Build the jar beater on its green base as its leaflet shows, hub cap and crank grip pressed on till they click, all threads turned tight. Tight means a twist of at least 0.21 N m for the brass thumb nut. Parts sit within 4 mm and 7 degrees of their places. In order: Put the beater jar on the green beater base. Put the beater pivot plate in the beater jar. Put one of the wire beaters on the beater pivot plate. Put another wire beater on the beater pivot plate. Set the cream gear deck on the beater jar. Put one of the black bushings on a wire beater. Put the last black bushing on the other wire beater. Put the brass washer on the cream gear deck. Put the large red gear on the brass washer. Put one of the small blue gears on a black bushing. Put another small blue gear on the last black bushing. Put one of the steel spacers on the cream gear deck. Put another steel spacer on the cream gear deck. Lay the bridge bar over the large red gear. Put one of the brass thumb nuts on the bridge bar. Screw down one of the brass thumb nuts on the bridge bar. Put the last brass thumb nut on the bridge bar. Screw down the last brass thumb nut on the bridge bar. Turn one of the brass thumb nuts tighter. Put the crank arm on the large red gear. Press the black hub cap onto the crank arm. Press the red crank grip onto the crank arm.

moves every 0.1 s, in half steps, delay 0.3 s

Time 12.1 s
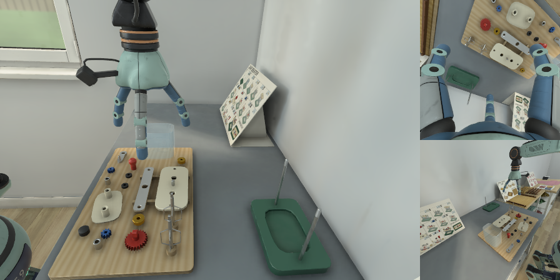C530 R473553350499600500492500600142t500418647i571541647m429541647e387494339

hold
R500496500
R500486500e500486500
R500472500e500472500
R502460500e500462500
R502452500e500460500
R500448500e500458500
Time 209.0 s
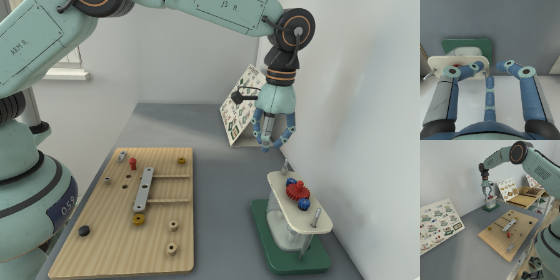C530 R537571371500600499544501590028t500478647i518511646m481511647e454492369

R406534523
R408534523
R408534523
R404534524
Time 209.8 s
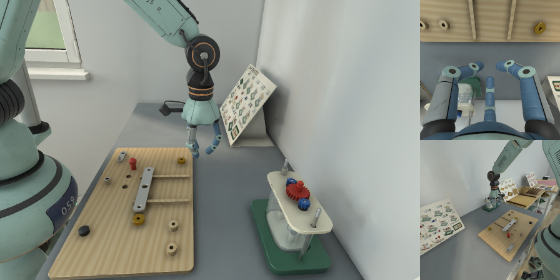C530 R494585383500600499544500590028t500478647i518511646m481511647e428469373

R406534525
R408534523
R410536523
R416536523
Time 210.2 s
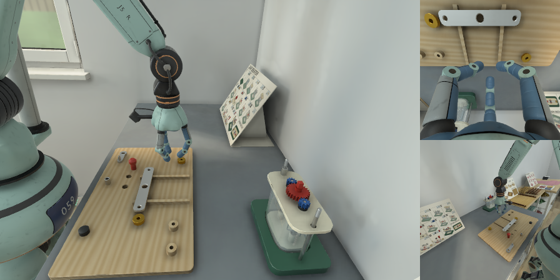C530 R473592388500600500544500590028t500478647i518511646m481511647e419464374

R425534518
R442530513
R461526511
R483516505
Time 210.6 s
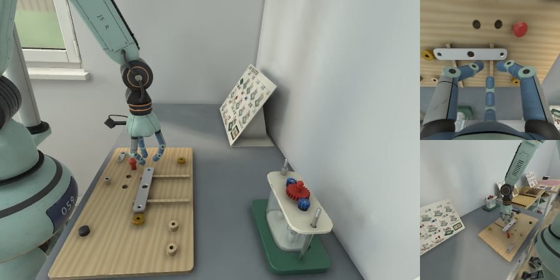C530 R454600393500600500544500590028t500478647i518511646m481511647e414462377

R494506501
hold
hold
B499499500
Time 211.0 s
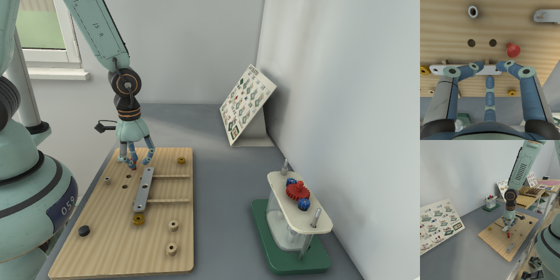C530 R447604395500600500544500590028t500478647i518511646m481511647e414462379

B491497500
B476492500
B463488500
B456486500
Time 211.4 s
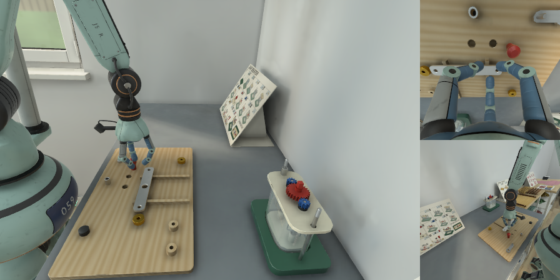C530 R447604395500600500544500590028t500478647i518511646m481511647e414462379

B457486500
B467489500
B484495500
hold
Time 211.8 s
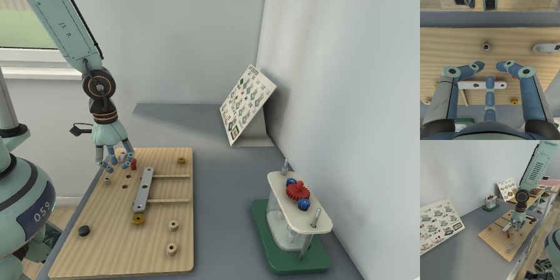C530 R430604388500600500544500590028t500478647i518511646m481511647e401462373

hold
hold
hold
hold
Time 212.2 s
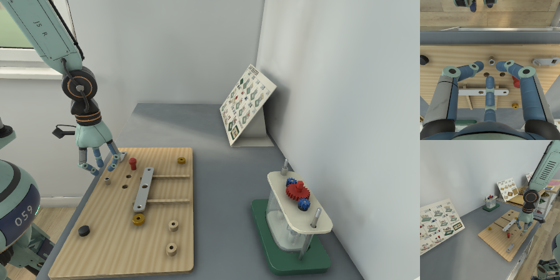C530 R425604386500600500544500590028t500478647i518511646m481511647e391462369

hold
hold
hold
hold
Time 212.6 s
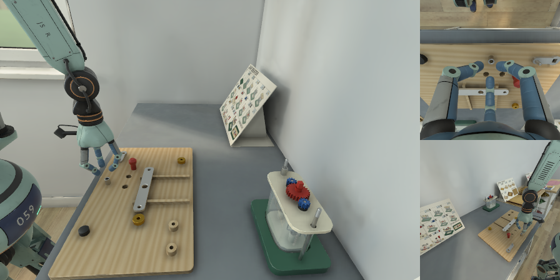C530 R425604386500600500544500590028t500478647i518511646m481511647e392462370

hold
hold
hold
R500518502
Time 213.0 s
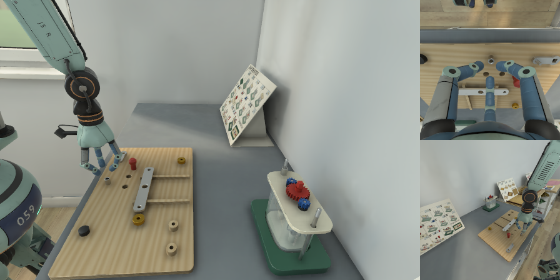C530 R425604386500600500544500590028t500478647i518511646m481511647e392462370

R499536504
R499544504
R500542502
R500536500
R500526500
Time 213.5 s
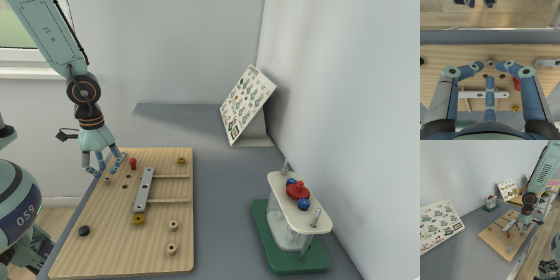C530 R425608386500600500544500590028t500478647i518511646m481511647e396465372

R500514500
hold
hold
Rt500506500i496498501m505497500
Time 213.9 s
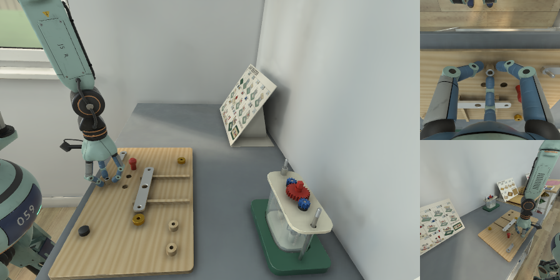C530 R425616386500600500544500590028t500478647i518511646m481511647e404469375

hold
Rt500506499i496498500
Rt500505499i495497499m505497499
Rt500503499i496497498m504497498
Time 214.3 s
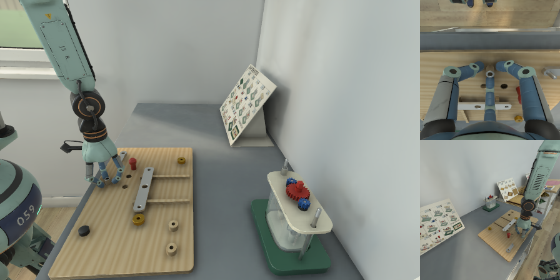C530 R425617386500600500544500590024t500481647i517510647m482510647e404470375

Rt500506498i492495496m508495496
Rt500509495i488493493m512493493
Rt500510495i487493493m513493493
hold
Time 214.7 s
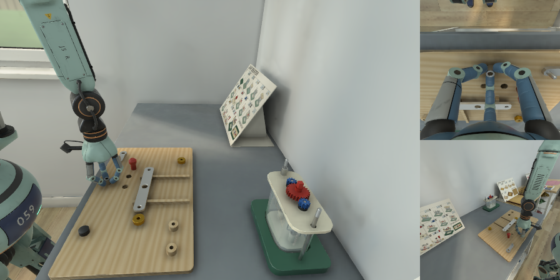C530 R425617386500600500544500590014t500486646i513508646m487508646e404470375

hold
R511476494
R529452487
R551446477
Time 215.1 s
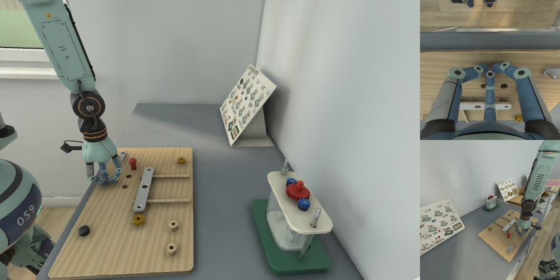C530 R425617386500600500544500590011t500487645i512507646m488507646e404470375

R575450468
R589456462
R591460460
R591464460
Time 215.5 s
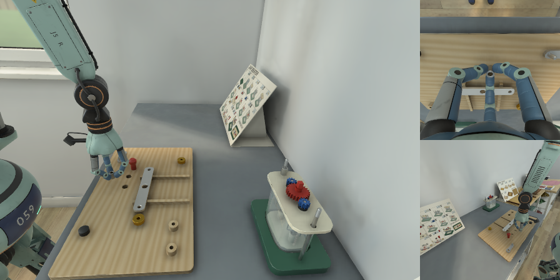C530 R433607383500600500544500590011t500487645i512507646m488507646e399466370

R589466462
R593466461
R593468461
R593466459
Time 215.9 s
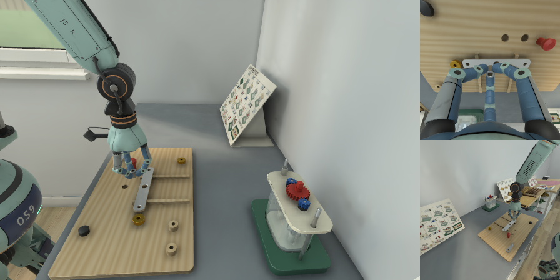C530 R453599374499600501544500590011t500487645i512507646m488507646e401466365

R591468460
R593468461
R593466461
R591466460
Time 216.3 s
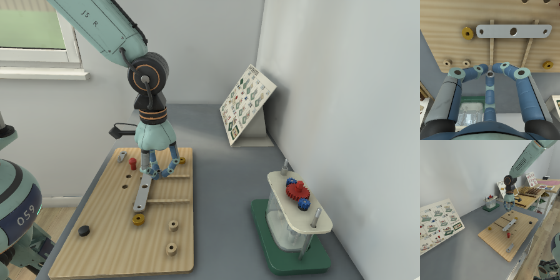C530 R473591365499600501544500590011t500487645i512507646m488507646e408470361

R591468460
R593468461
R593468461
R591468460
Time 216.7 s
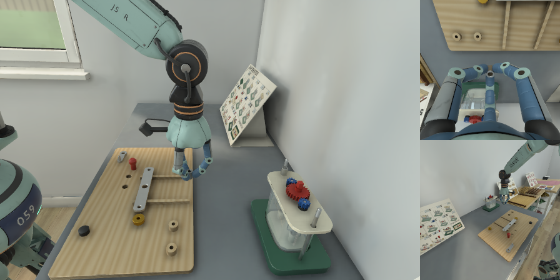C530 R494584356499600501544500590011t500487645i512507646m488507646e417477357

R591470462
R588474464
R582480467
R564490474498498498500
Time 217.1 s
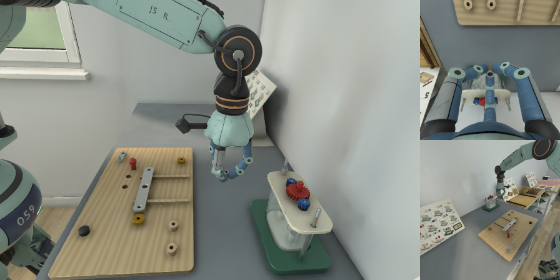C530 R514577347499600500544500590011t500487645i512507646m488507646e429489353

R544500482499498496500
R524502490
R507502497
hold
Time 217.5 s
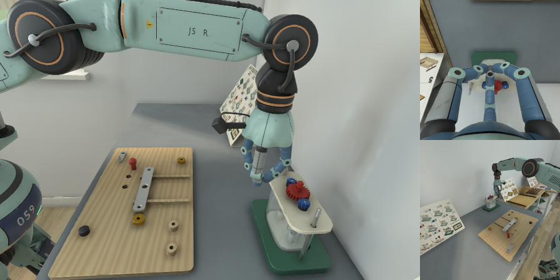C530 R530573340500600500543500590011t500487645i512507646m488507646e442512349

hold
hold
hold
hold
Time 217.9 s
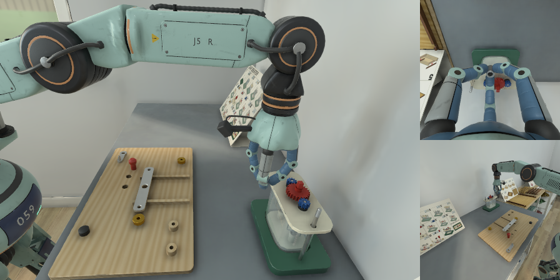C530 R531574339501600500543500590011t500487645i512507646m488507646e445519348

R502498502
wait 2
Ri487495494
hold
B504498500
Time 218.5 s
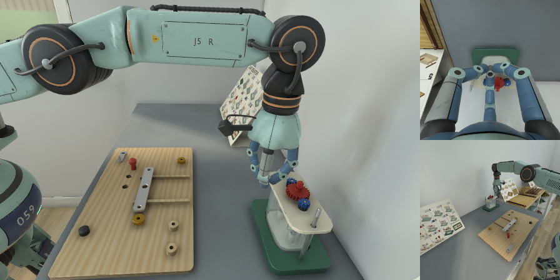C530 R532573339501600500543500590011t500487645i512507646m488507646e445519348

B514491500
B527483500
R509506494 B537476500
B542473500
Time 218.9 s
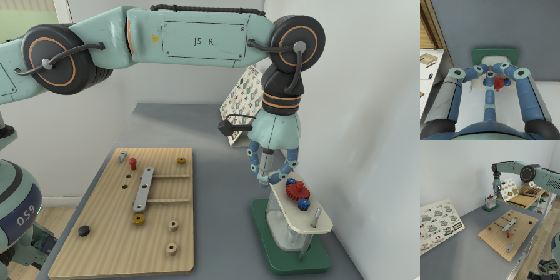C530 R532573339501600500543500590011t500488645i512507646m488507646e446519348

R502504498 B539475500
B528482500
B515491500
hold
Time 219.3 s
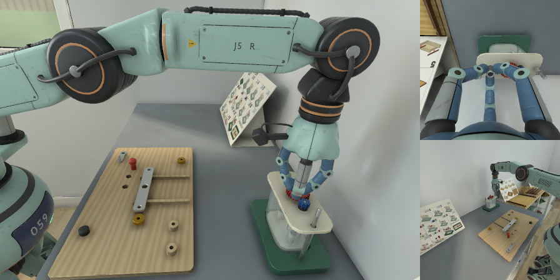C530 R548573331501600500543500590011t500488645i512507646m488507646e461520340

hold
hold
hold
Ri488493493m512495494
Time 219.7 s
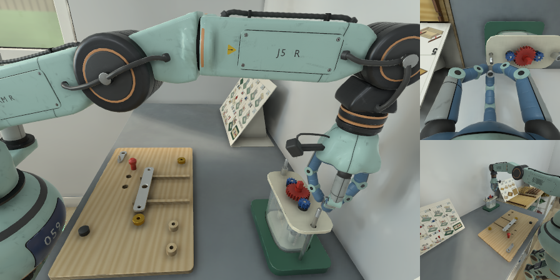C530 R557574326501600500543500590011t500488645i512507646m488507646e470520335

hold
hold
hold
hold
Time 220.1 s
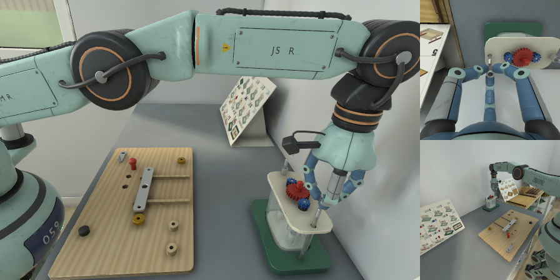C530 R556573327501600500543500590011t500488645i512507646m488507646e469520336

hold
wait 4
R498500500
Ri487494493m511494494
hold
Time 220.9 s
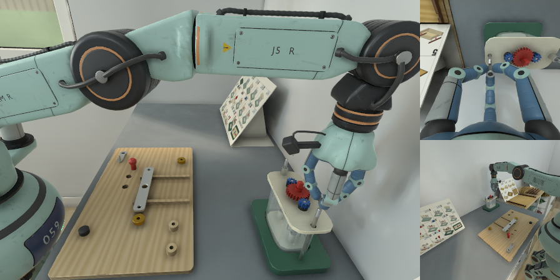C530 R556573327501600500543500590011t500488645i512507646m488507646e469520336

hold
R500500500
R498502500
R498506498
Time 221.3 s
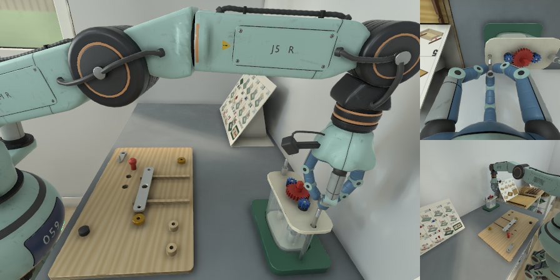C530 R556573327501600500543500590011t500488645i512507646m488507646e469519336

R498508498500500502500
R498508498
R498508500
R500506500
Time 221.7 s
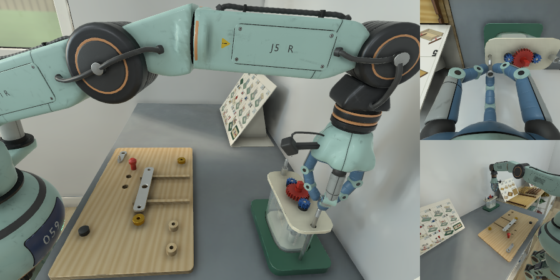C530 R555574326501600500543500590011t500488645i512507646m488507646e469517336

R500508500
R500510500
R500508500
R500510500
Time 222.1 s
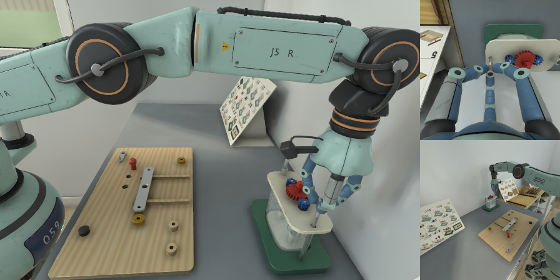C530 R555576326500600500543500590011t500488645i512507646m488507646e469518335

R500510500
R500512500
R500512500
R500510500
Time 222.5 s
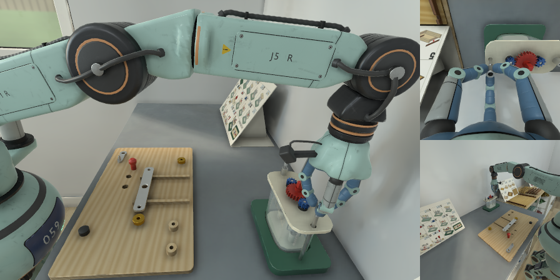C530 R555578326500600500543500590011t500488645i512507646m488507646e469517336

R500510500
R500512500
R500512500
R500510500
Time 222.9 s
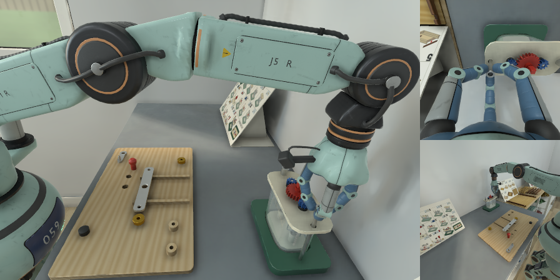C530 R555580326500600500543500590011t500488645i512507646m488507646e469517336

R500510500
R500512500
R500512500
R500510500
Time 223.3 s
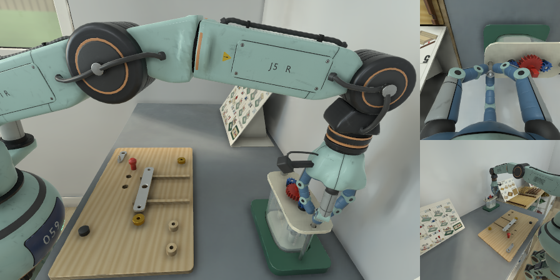C530 R555583326500600500543500590011t500488645i512507646m488507646e469517336

R500510500
R500510500
R500510500
R500510500
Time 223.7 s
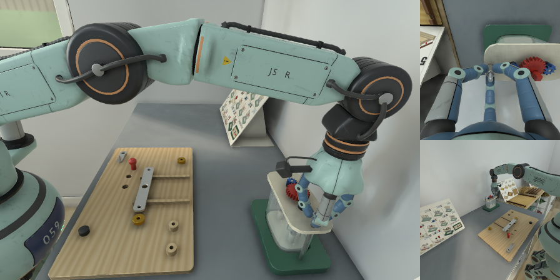C530 R555585326500600500543500590011t500488645i512507646m488507646e469518336

hold
R500502500
Ri486494492
hold
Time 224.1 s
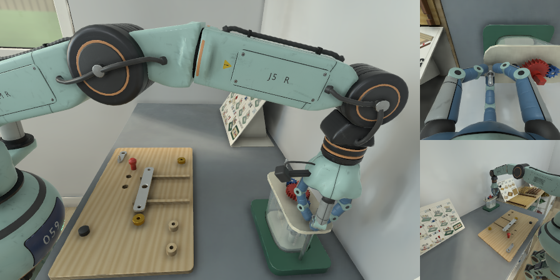C530 R555587326500600500543500590011t500488645i512507646m488507646e469518336

Rt500506497i490496495m509495496
Rt500502499i497498499m503499499
Rt500499500i501500500m499501500
Rt500497500i503501500m498502500
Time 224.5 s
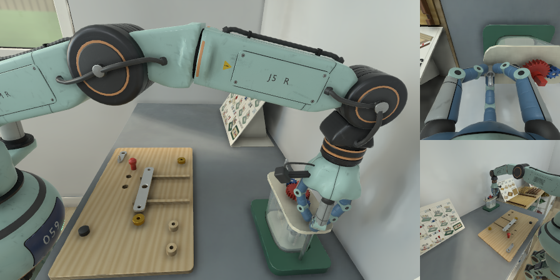C530 R555588326500600500543500590011t500488645i511507646m488507646e469518336

Rt500497500
Ri502501500
hold
Rt500498500i502501500m499500500
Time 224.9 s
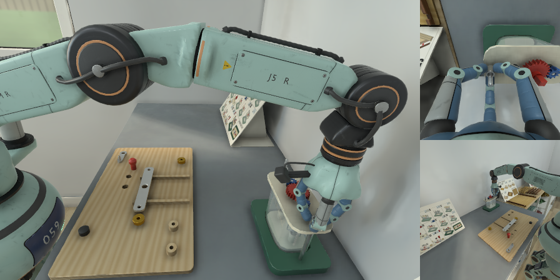C530 R555588326500600500543500590014t500486646i513508646m486508646e469518336

Rt500496500i503502500m497501500
Rt500496501
Rt500497501m497501500
hold
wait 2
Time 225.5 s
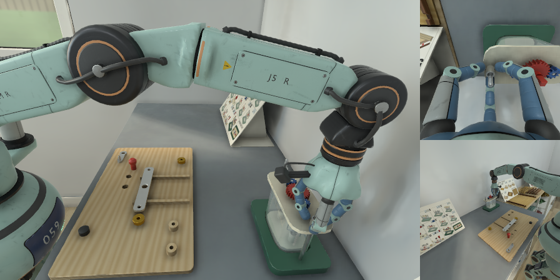C530 R555588326500600500543500590022t500481646i517510646m484510646e469518336

R500468500
R498436500
R491432502502504500500
R484448507502508500500t500493500i506503500m495503500
R464466519500512500500t500483500i514508500m486508500
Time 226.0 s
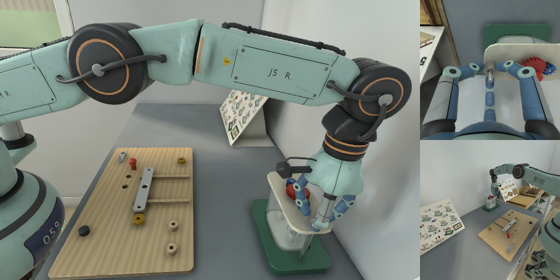C530 R555583326500600500543500590025t500480647i518510646m482510646e469518336

R441484531500516502500
R423498540500522502500t500490500m490506500
R412508546500526500500
R405514549500526500500
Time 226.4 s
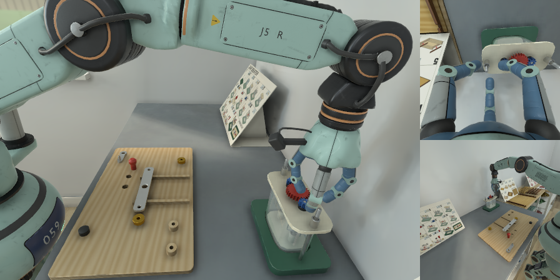C530 R550573329500600500550500587043t500469647i525515646m475514646e464507337

R405518549502526502500
R407520549502526502500
R407522547502528502500
R407522547502528502500
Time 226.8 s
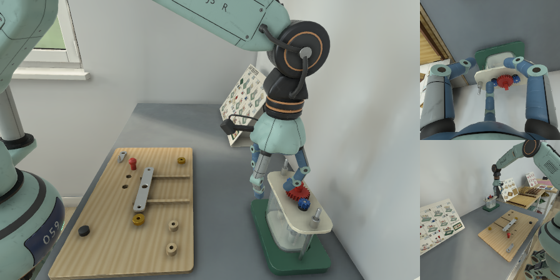C530 R530575340501600500565499576057t500463647i531518646m468518646e449485342

R409520548500526502500
R407520549500526502500
R407520549502526502500
R409520548502526502500
